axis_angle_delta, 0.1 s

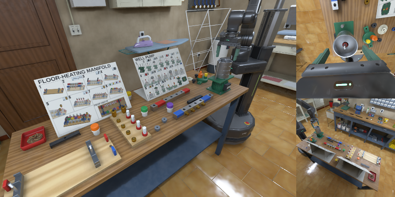R 442 280 1023, 0 0 -100, 39 -92 0, 107. Base. Camera 1131 1086 1297, -16 -84 -52, -98 21 -4

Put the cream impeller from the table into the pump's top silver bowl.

position: 0.7 -1.5 2.0; rotation: -0.65 0.75 -0.08 0.1; gripper: 6.7
base: 0.0 0.0 0.0
